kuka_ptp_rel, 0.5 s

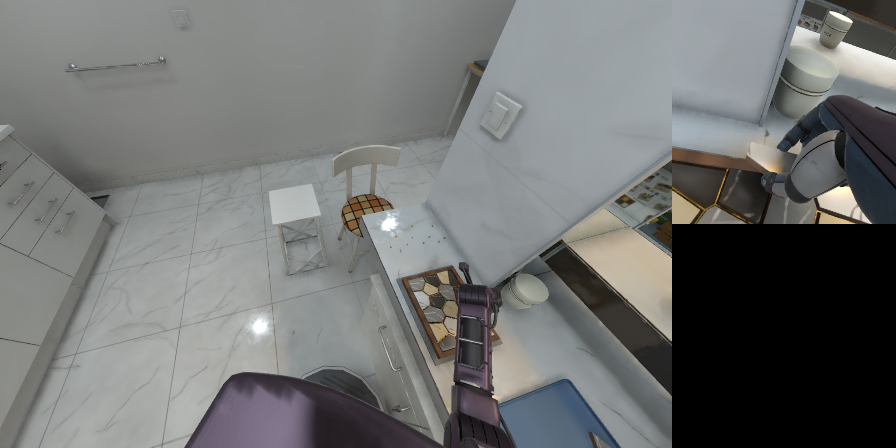R joints 10 8 -5 87 -25 -67 86, 520 -250 65, 36 12 -93, 36 -93 2, 12, tips 12 23 104, 13 57 105, 5 38 54, -9 35 48, -18 35 43. Torso joints 863. Base. Camera 119 29 727, 56 25 -79, 41 -91 0

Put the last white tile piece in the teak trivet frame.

PTP_REL {A1 9.06, A2 1.37, A3 -12.08, A4 -13.34, A5 2.10, A6 3.13, A7 7.68}
GRIP(0.0)
